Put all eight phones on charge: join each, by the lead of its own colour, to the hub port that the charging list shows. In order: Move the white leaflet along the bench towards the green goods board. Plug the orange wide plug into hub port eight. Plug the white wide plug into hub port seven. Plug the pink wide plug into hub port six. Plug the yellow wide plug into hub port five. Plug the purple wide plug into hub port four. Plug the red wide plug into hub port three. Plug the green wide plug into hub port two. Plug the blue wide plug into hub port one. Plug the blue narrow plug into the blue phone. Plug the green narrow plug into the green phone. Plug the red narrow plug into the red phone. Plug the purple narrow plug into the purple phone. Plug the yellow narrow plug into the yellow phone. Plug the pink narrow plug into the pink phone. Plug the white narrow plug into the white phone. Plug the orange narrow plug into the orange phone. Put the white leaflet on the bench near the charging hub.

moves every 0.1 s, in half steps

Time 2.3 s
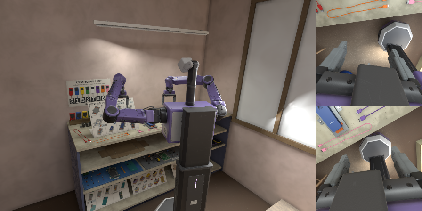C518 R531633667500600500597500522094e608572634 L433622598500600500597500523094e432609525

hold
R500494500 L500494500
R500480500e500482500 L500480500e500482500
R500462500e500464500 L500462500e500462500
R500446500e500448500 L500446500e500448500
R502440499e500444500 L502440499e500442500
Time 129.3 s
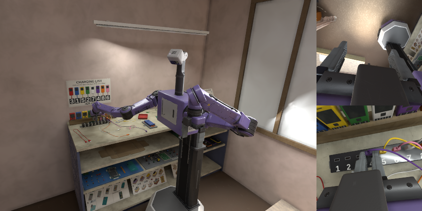C518 R355678672466577555585500552015e445633599 L544609443500600500450500587094e614595464

R501516502499500498500
R500520500
R498524501
R498526501498500497500
R498526501
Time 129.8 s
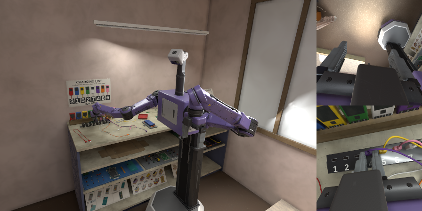C518 R355680673466576555585500552015e445634600 L545609443500600500450500587094e614595464

R498522501
R498510501497500500500
R502496499500500500500
R502494499
hold
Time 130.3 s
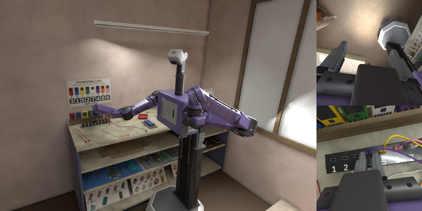C518 R355681673467577555585500552015e446634600 L544608443500600500450500587094e614595464

hold
hold
R502494499501500502510
R502494499501500502506
hold
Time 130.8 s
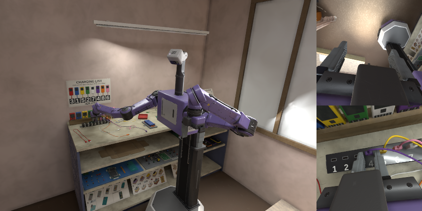C518 R355681673466576555585500552021e446634600 L544608443500600500450500587094e614595464

hold
R502496496
R504486489
R511468479
R517452470
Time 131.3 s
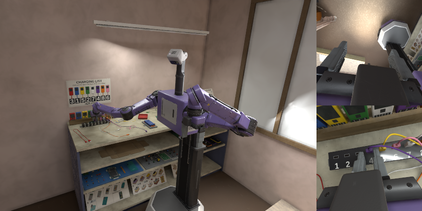C518 R356677670466576555585500552021e446633597 L544608443500600500450500587094e614595464

R516448468498502504500
R505454474497504510500
R487466482496506521500e510500483
R467478493494508532500
R453484501493510543521
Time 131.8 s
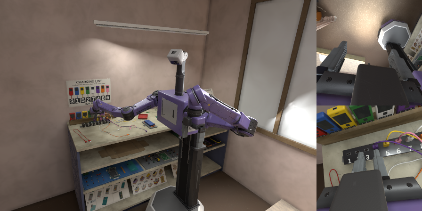C518 R354669666458573555586513549021e449631591 L544609443500600500450500587094e614595464

R445482504490512550500
R442476503487512555500
R444468502485512556500
R447464503482512559500
R450460500480512560500
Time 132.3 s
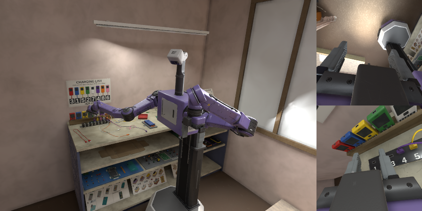C518 R342663666437557553577552537042e449633593 L544609443500600500450500587094e614595464

R454458502477512560500
R458456501476512561500
R462454503473512561500
R468452504472514562500e500510507
R473450508470514560500
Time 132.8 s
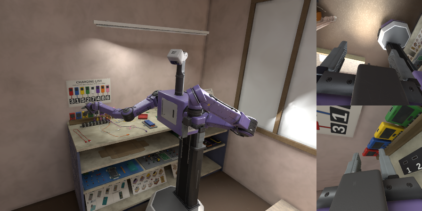C518 R334654667422536551551584519042e448634594 L544609443500600500450500587094e614595464

R479450509467514560500
R484452512465512559500
R491454514465514559500
R497458520465514559500
R503462520465514559500
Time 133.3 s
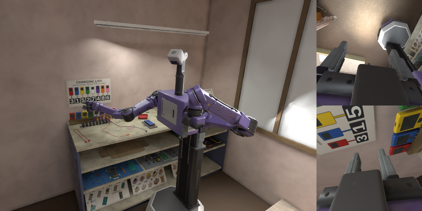C518 R331644670417513554510599491042e448635596 L544608443500600500450500587094e614595464

R506466521468510557500
R506470515477506555500
R506474508487502550500
R506480501496496548500
R506484495498494547500
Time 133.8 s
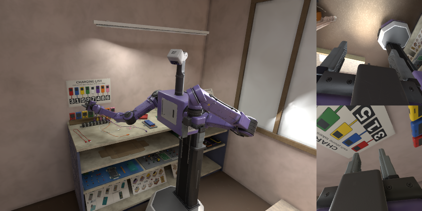C518 R332637672418486556467591474042e451644601 L544609443500600500450500587094e614595464

R510488500495492546500
R513490508486492548500
R520492517477494550500
R518496517479496541500
R513498510487498525500
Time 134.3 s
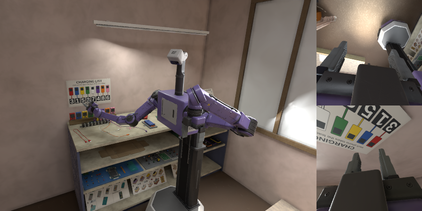C518 R336635675425466556440570462042e454652609 L544608443500600500450500587094e614595464

hold
hold
hold
R512500513486500518500
R526500528472500536500
R540502540460502550500
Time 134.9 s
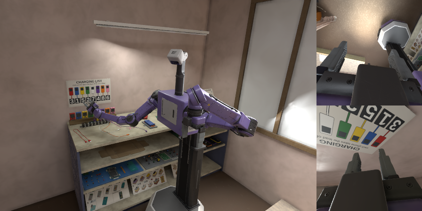C518 R338635677429462559433560457042e454653610 L544609443500600500450500587094e614595464

R547504545458504554500
R555504549456506558500e496498505
R560506553457510560500e495496504
R567508555457512563500e494492499
R571508554457514563500e491488494
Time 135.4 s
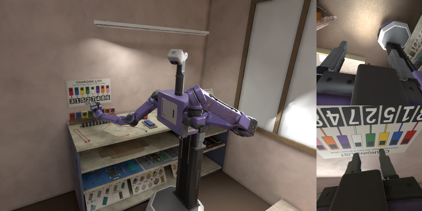C518 R350636687450457575415510449042e453652611 L544609443500600500450500587094e614595464

R578510554458518564500
R583512550460520566500
R589518548458524567500
R590524542461526567500
R591532534461530567500
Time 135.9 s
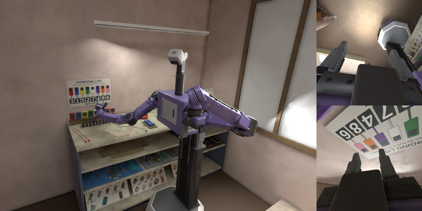C518 R366639697478464591416459464042e451648608 L544609443500600500450500587094e614595464

R591538524461532567500
R589544515461536567500e484464479
R588548506461538565500e483462480
R584554494461542565500e483456480
R580556482460542563500e479448476
